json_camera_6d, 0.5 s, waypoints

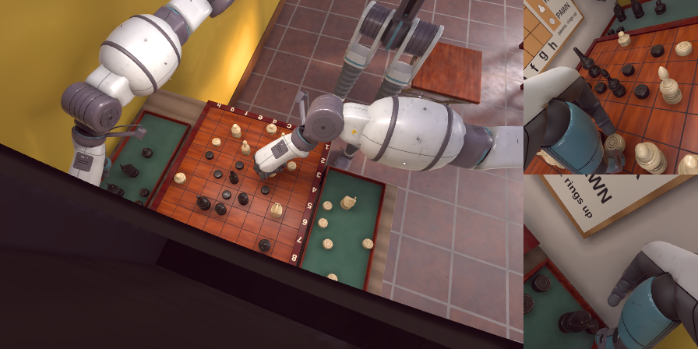R -455 24 695, -37 25 89, -25 90 -36, 20, tips 21 30 153, 23 87 155, 9 55 93. L 28 -11 739, 1 38 92, 91 -40 15, 12, tips 21 -34 154, 23 -79 155, 9 -54 85. Base. Camera 754, -1 -38 -93
{"right": {"position": [-0.455, 0.024, 0.695], "rotation": [0.893, 0.357, 0.273, -0.249, 0.899, -0.361], "gripper": 0.020, "thumb": [0.021, 0.030, 0.153], "index": [0.023, 0.087, 0.155], "middle": [0.009, 0.055, 0.093]}, "left": {"position": [0.028, -0.011, 0.739], "rotation": [-0.424, -0.835, 0.350, 0.905, -0.397, 0.149], "gripper": 0.012, "thumb": [0.021, -0.034, 0.154], "index": [0.023, -0.079, 0.155], "middle": [0.009, -0.054, 0.085]}, "base": [0.000, 0.000, 0.000]}

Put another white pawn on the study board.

{"right": {"position": [-0.454, 0.027, 0.703], "rotation": [0.912, 0.263, 0.315, -0.137, 0.918, -0.371], "gripper": 0.028, "thumb": [0.021, 0.025, 0.153], "index": [0.022, 0.092, 0.154], "middle": [0.009, 0.055, 0.093]}, "left": {"position": [0.028, -0.007, 0.745], "rotation": [-0.428, -0.834, 0.349, 0.904, -0.401, 0.151], "gripper": 0.000, "thumb": [0.021, -0.039, 0.153], "index": [0.024, -0.075, 0.154], "middle": [0.009, -0.054, 0.086]}, "base": [0.000, 0.000, 0.000]}
